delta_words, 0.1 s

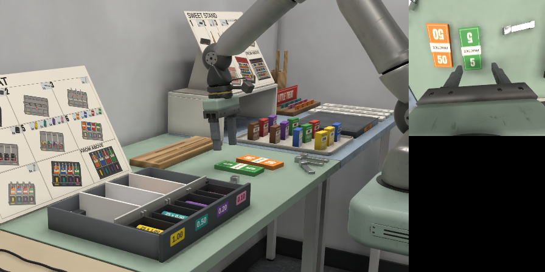R 62 344 1429, 12 99 -8, -54 0 -84, 68. Base. Camera 415, 0 22 97, 100 -2 0

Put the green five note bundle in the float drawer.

R right 7 down 13 away 11 tipright 1
